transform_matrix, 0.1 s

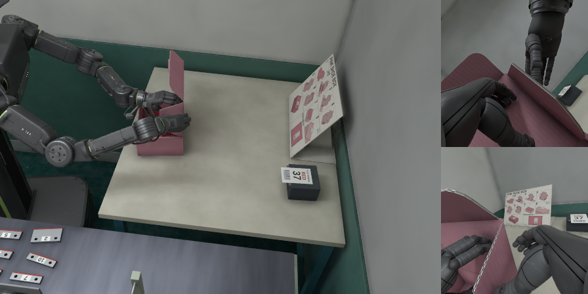R 697 -204 1016, 5 82 -57, 100 -2 6, 66, tips 11 -1 104, 17 78 105, 3 78 105, -10 78 102, -23 77 91. L 692 -146 999, 79 -13 -60, -55 28 -79, 63, tips 13 -1 105, 17 -77 105, 4 -77 105, -11 -78 102, -23 -79 90. Base. Camera 659 -1370 2045, 13 69 -71, 99 -13 6
right matrix: -0.042 0.998 0.048 0.697 0.573 -0.016 0.819 -0.204 0.819 0.062 -0.571 1.016; gripper: 0.066; thumb: 0.011 -0.001 0.104; index: 0.017 0.078 0.105; middle: 0.003 0.078 0.105; ring: -0.010 0.078 0.102; little: -0.023 0.077 0.091
left matrix: -0.267 -0.550 0.791 0.692 -0.952 0.277 -0.128 -0.146 -0.149 -0.788 -0.598 0.999; gripper: 0.063; thumb: 0.013 -0.001 0.105; index: 0.017 -0.077 0.105; middle: 0.004 -0.077 0.105; ring: -0.011 -0.078 0.102; little: -0.023 -0.079 0.090
base: 0.000 0.000 0.000

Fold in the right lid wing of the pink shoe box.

right matrix: -0.155 0.983 -0.100 0.698 0.554 0.171 0.815 -0.185 0.818 0.071 -0.571 1.017; gripper: 0.068; thumb: 0.013 -0.003 0.104; middle: 0.004 0.078 0.105; little: -0.023 0.079 0.090
left matrix: -0.268 -0.551 0.790 0.693 -0.952 0.278 -0.129 -0.146 -0.149 -0.787 -0.599 0.999; gripper: 0.064; thumb: 0.013 -0.001 0.104; middle: 0.004 -0.078 0.105; ring: -0.011 -0.080 0.102; little: -0.024 -0.079 0.090
